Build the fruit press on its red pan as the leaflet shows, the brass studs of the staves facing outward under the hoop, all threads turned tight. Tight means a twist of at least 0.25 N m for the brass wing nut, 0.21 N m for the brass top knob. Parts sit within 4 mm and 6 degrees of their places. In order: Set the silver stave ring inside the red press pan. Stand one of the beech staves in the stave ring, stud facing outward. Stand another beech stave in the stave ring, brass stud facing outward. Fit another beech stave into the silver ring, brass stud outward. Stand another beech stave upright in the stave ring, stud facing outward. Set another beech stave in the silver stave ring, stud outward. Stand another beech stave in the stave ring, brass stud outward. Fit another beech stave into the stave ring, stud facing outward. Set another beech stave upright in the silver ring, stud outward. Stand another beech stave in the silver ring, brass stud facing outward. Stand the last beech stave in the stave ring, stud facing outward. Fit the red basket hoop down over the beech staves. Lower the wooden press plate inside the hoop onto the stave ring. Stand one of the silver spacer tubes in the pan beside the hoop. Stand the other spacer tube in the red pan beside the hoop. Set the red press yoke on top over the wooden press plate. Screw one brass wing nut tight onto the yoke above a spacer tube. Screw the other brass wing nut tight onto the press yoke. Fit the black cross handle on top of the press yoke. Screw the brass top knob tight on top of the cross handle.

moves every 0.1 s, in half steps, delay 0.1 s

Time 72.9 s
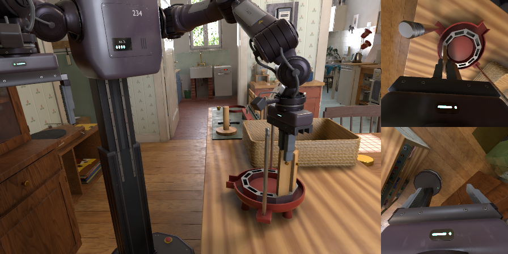C519 R428532350500600500425500434110e362438377 L556572384500600500475500597009e535469451

hold
L499506504
L499516504
L499518504
L499514504
L499508504
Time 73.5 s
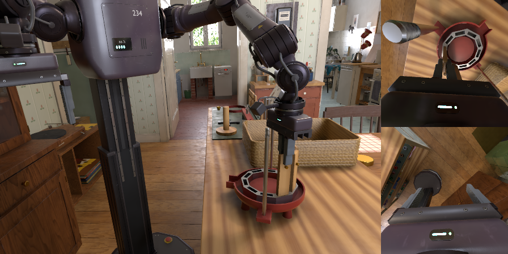C519 R428532350500600500425500434110e362438377 L556574384500600500475500597009e535471450

hold
hold
L498500506500500500519
hold
hold
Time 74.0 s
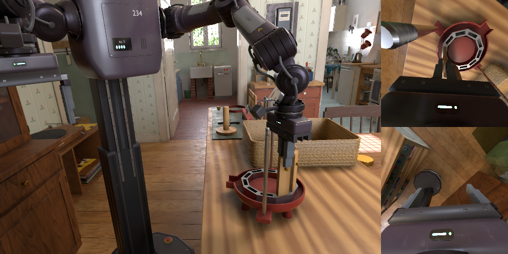C519 R428532350500600500425500434110e362438377 L556576384501600501475500597009e535472450

hold
hold
hold
L501490504
L501474504
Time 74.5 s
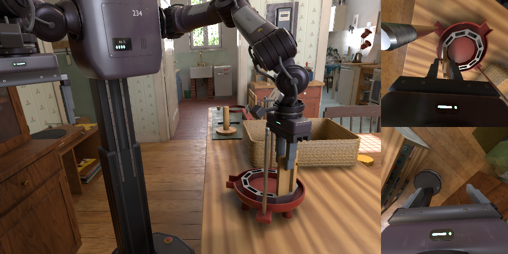C519 R428532350500600500425500434110e362438377 L556576384500600501475499597028e535472450

L501462504500496500500
L502458507500488500500
L509458516498474499500
L518460526500454500500
L530462534499436502500
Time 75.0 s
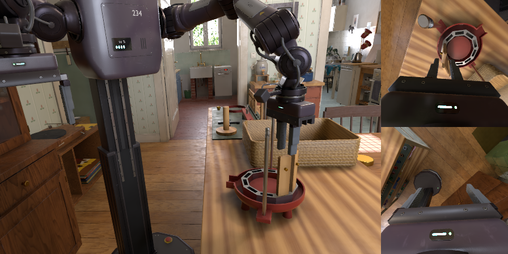C519 R428532349500600500425500434110e362438377 L558565386501600500461500592028e537467453

L538462543500424500500
L544468550500418500500
L545482552500414500500
L545502554500414500500
L545520554500416500500
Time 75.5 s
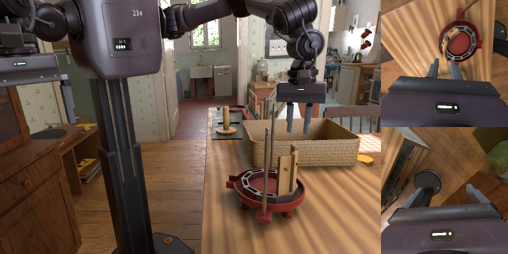C519 R428532350500600500425500434110e362438377 L569558397500600500408500539028e545465464

L543534551500420500500
L540548548500428500500
L530550540500446500500
L517538529500470500500
L509522518500488500500
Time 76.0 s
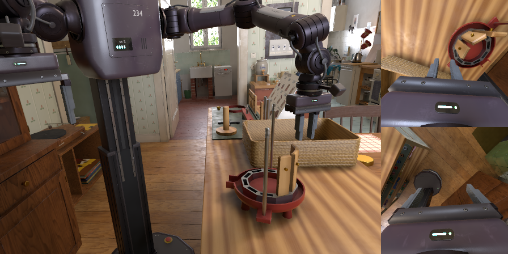C519 R428532350500600500425500434110e362438377 L580569409500600501403500476028e551473473

L502508507
hold
hold
hold
hold
hold
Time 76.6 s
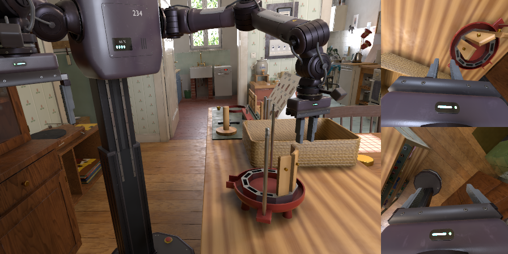C519 R428532350500600500425500434110e362438377 L581571410500600501404500474028e552475474

B497505508
B491514523
L501498509498500499500 B484523539
B478530552
B473536561
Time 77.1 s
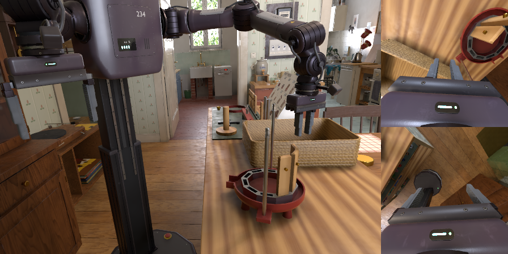C519 R441533357500600501430501428110e371438380 L588571430500600501406500466028e554475489

B471539566
B471539567
B472536564
B475532557
B481526547
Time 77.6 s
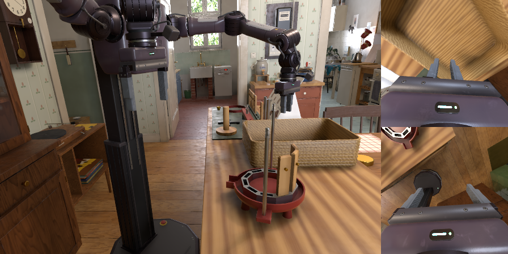C519 R476532392500600499450499413110e401438394 L600571499500600500418500443028e552475545

B487519533
B493510518
hold
hold
hold
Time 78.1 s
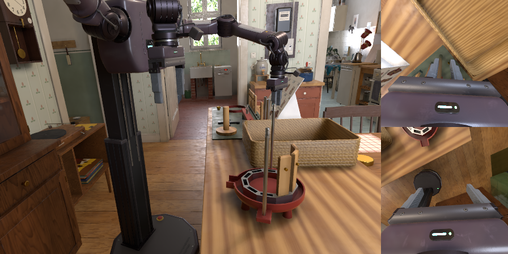C519 R485532404500600499458499409110e414438402 L599571522500600500423500436028e547475568

hold
hold
hold
L497500508
hold
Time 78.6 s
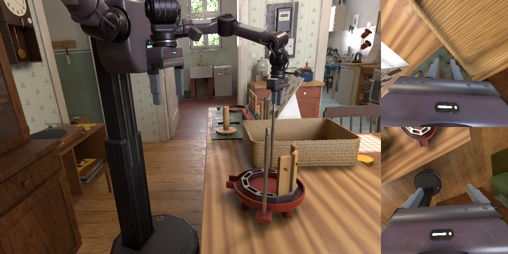C519 R485532404500600500458500409110e413438402 L599571522500600500423500436028e547475568

hold
hold
L504492514500498500500
L512484532500492500500
L519476549500470500500
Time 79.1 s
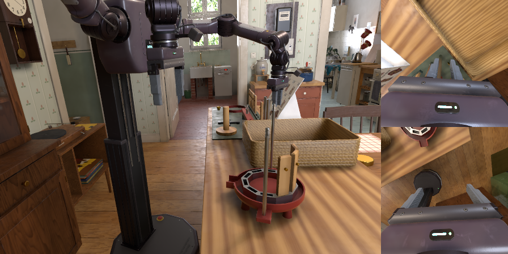C519 R485532403500600500458500409110e413438402 L600570523500600500424500435028e547475568

L522470563498448499500
L524468583500430500500
L521470597500420500500e494490542
L515472607500416500500e493486557
L510474616500414500500e487488559
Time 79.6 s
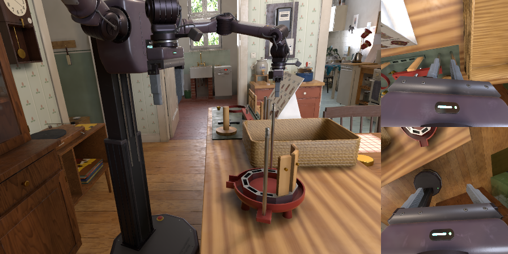C519 R485532403500600500458500409110e413438402 L607563544500600500473500404028e546473579

L503476616500414500500e484490556
L495480611502416501500e482496555
L487486603502416501500e479494554
L480492597500416500500e478496550
L478502598500418500500e472502554
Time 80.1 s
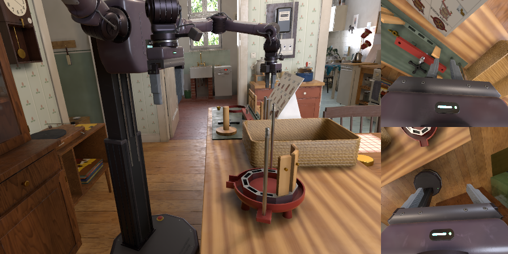C519 R485532404500600500458500409110e414438402 L607558574500600500553500415028e540470598

L476514608500422500500
L479524613502432501500
L485530615502442501500
L489540615500452500500
L493542610500458500500
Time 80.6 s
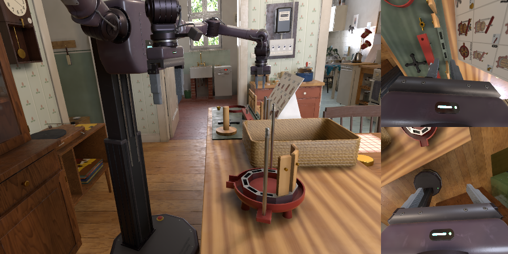C519 R485532404500600500458500409110e413438402 L603564605500600500594500466028e532473612

L494536595501464498500
L495532575501472498500
L496528547502484501500
L497524520502494501500
L496514505
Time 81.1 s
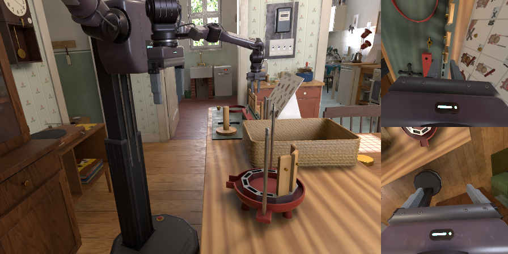C519 R485532404500600500458500409110e414438402 L603574626499600500600501491028e533480611

hold
hold
hold
hold
hold
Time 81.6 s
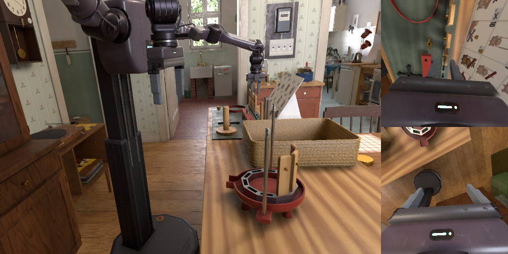C519 R485532404500600500458500409110e414438402 L602576627500600500600500491028e534481610

L495496496
L496496494
hold
hold
hold
L498514499
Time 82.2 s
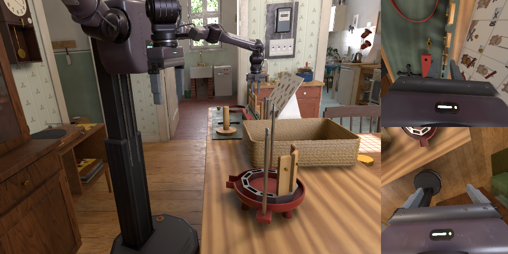C519 R485532404500600500458500409110e414438402 L602576626500600500600500491028e533481611

L502530501
L502536501
L500534500
L498520499
hold
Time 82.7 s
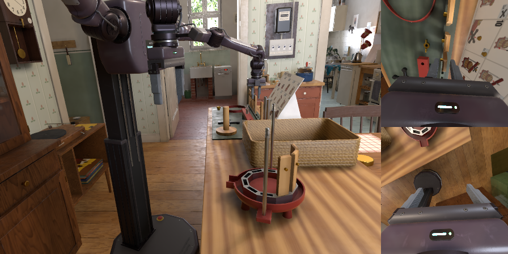C519 R485532404500600500458500409110e414438402 L604584626499600500600501491028e536487605

hold
L494496498
L494498498501500498472
hold
hold
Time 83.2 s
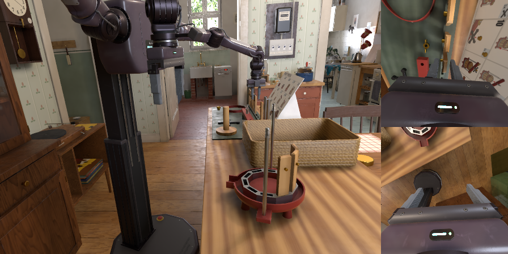C519 R485532404500600500458500409110e414438402 L603584627500600501600500491028e536487606

hold
hold
hold
hold
hold
L496494499
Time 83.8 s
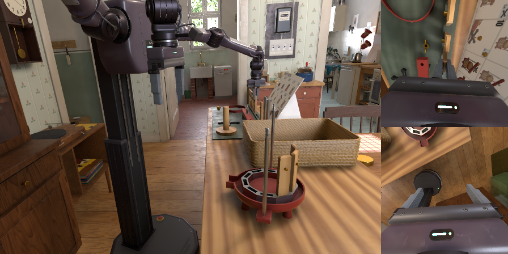C519 R485532404500600500458500409110e414438402 L603584626500600501600500491009e536487606

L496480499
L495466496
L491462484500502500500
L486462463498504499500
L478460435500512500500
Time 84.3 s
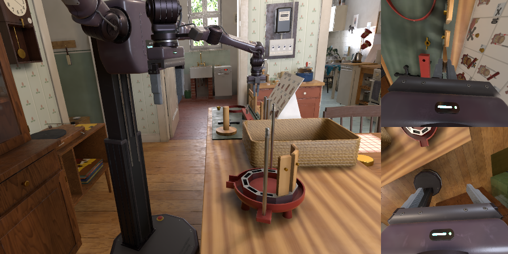C519 R485532404500600500458500409110e414438402 L603578624500600501600500490009e534483609

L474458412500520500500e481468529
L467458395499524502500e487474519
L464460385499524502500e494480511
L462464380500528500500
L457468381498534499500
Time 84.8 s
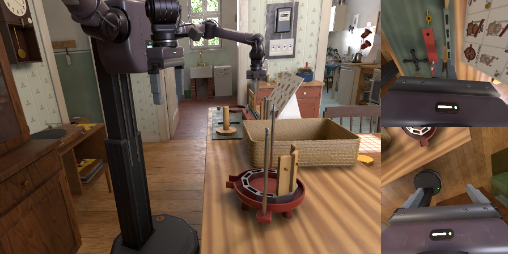C519 R485532404500600500458500409110e414438402 L595567598500600501596500471009e528475618

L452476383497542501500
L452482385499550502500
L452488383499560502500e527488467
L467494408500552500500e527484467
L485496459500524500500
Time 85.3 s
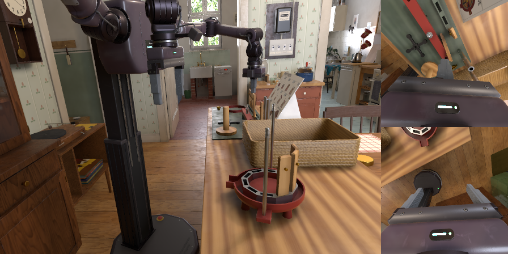C519 R485532404500600500458500409110e414438402 L583562566500600500572500430000e530473615

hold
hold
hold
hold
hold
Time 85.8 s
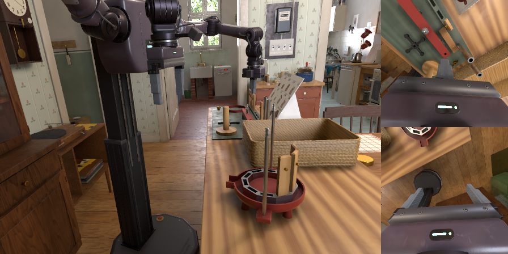C519 R485532404500600500458500409110e414438402 L582562563500600500568500427000e532471613

L499500497501486498540
L499504497499470497540
L498508499499450497540
L500508500498432495540
L501510498496420492540
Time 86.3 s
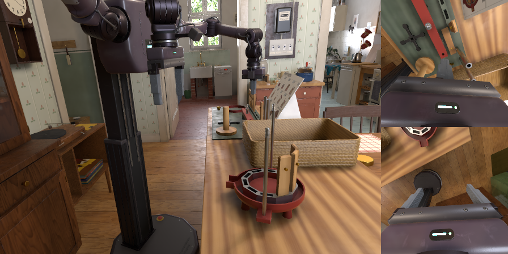C519 R485532404500600500458500409110e414438402 L583564562502600500586498450000e532473613

L501512498496416494540
L501514498496414494540
L501514496494414494500e503506499
L501516496491414495500e503506499
L501518498491414495500e503510497
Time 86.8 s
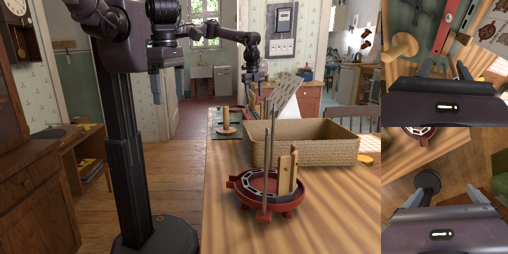C519 R485532404500600500458500409110e414437402 L584567562508600499596492528062e531475614

L501520498489414494500e500512500
L503520497489414494500
L503528497489414496500
L505538498487418495500
L507556498491434497500
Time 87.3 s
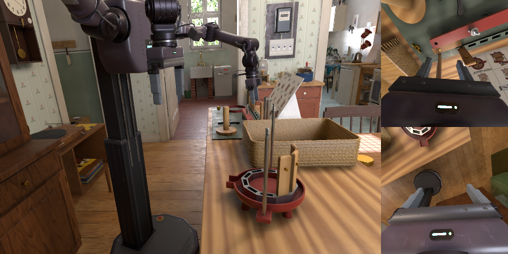C519 R485532404500600500458500409110e414438402 L585575561514599498543495590062e530479615

L509570499492454497500
L509562499494472498500
L504542499497484501500
L500520500498492499500
hold
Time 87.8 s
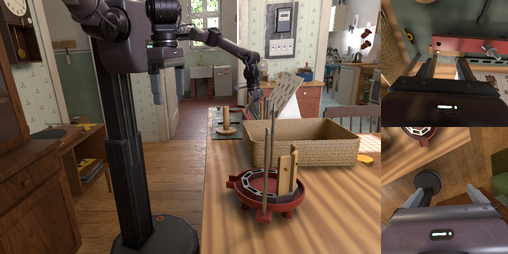C519 R485532404500600500458500409110e414438402 L587590560515599498511500599062e533486611

L497498503500500500500
L497498501
hold
hold
hold
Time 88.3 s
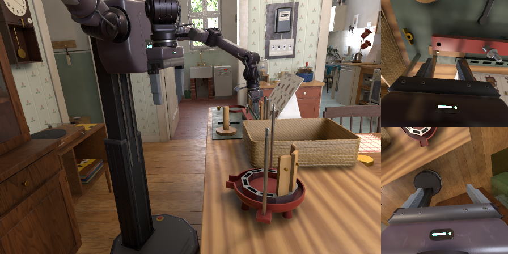C519 R485532404500600500458500409110e414438402 L587590560515599498511500599062e533486611

hold
L499500502
hold
hold
hold
L500514500e509502486
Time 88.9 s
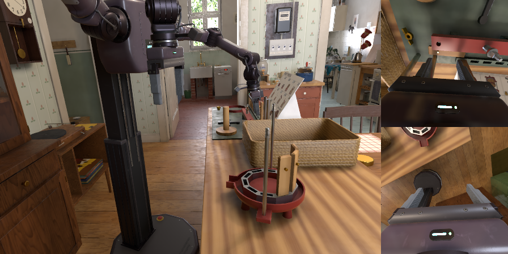C519 R485532404500600500458500409110e414438402 L588590560515599498511500599062e533486611

L503532499e511510481
L506548500e514520473
L506556500
L505550498
L503540499
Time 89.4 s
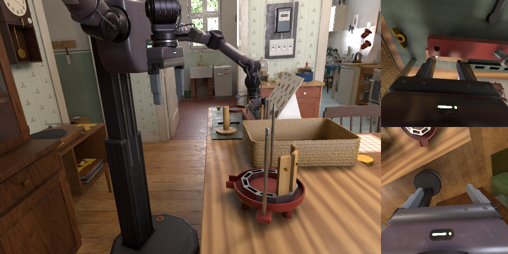C519 R485532404500600500458500409110e414437402 L589602560515599498511500599062e535490606

L502530501
L502522501
L500512500
L497502501
hold
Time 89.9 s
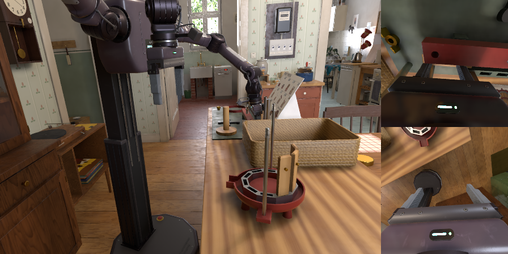C519 R485532404500600500458500409110e414438402 L590609560515599498511500599062e536494602

hold
L497500501500500500460
L497500501500500500460
L497498501500500500460
hold
L500500500500500500460
L500500500500500500465
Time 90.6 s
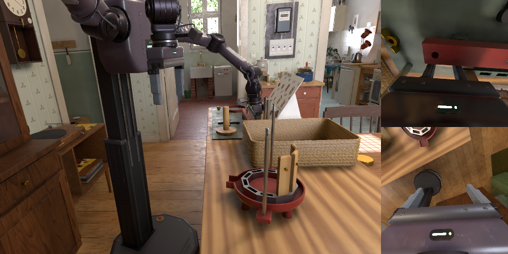C519 R485532404500600500458500409110e414437402 L590609560515599498511500599035e536494602

hold
hold
hold
hold
L495488502
L495478502
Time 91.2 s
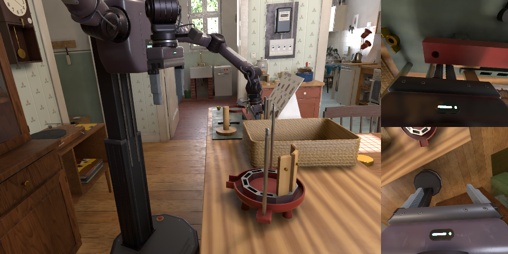C519 R485532404500600500458500409110e414437402 L590609560515599498511500599006e536494602

L497464501
L496454501
L496446501
L496442501e497472514
L496432501e497470514
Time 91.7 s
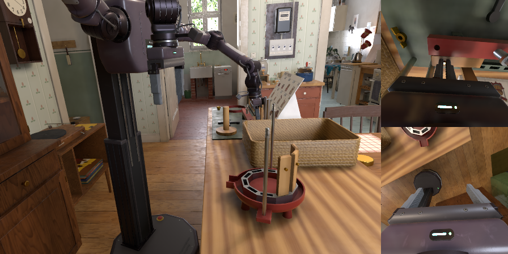C519 R485532404500600500458500409110e414437402 L589599560515599498511500599006e534490607

L493422502e494470517
L492414504
L492412506
L487414512
L478420526
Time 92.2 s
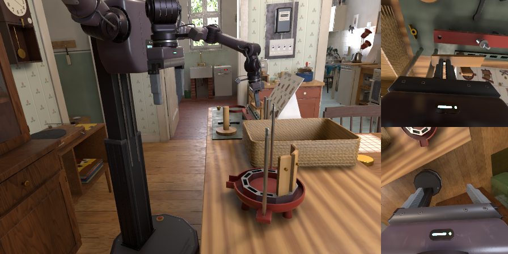C519 R485532404500600500458500409110e414438402 L588577561515599498511500599006e531481614

L465448551
L452480574
L445502589
L445512591
L445514591
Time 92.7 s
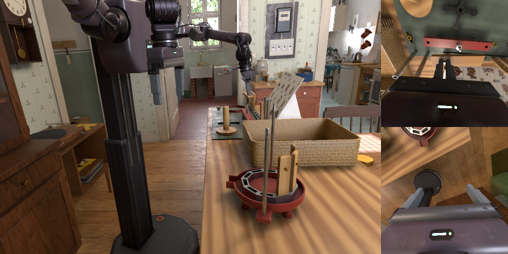C519 R485532404500600500458500409110e414438402 L578566577515599498511500599006e517477628

L445518589
L448524586
L449534584e431494528
L452546581e441496522
L459558574e459496513
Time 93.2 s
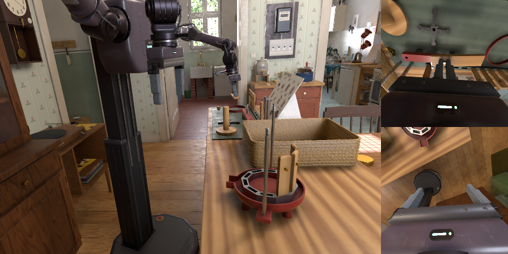C519 R485532404500600500458500409110e414438402 L564573601515599498511500599006e496476639

L467570565e485498507
L472578554
L483580536
L489578519
L493560508
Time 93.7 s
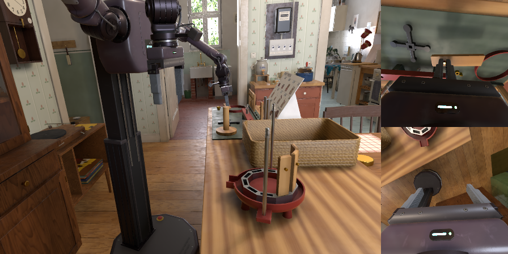C519 R485532404500600500458500409110e414437402 L556595618515599498511500599006e495476639

L497540503
L498518499
L496502499
hold
hold
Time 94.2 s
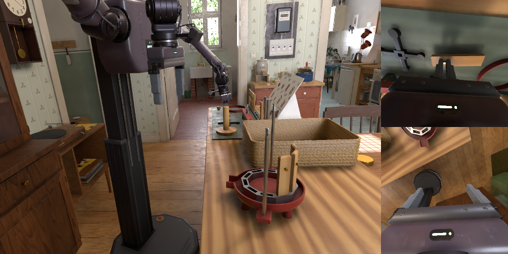C519 R485532404500600500458500409110e414437402 L556603619515599498511500599006e499477638

hold
hold
L499498497
hold
hold
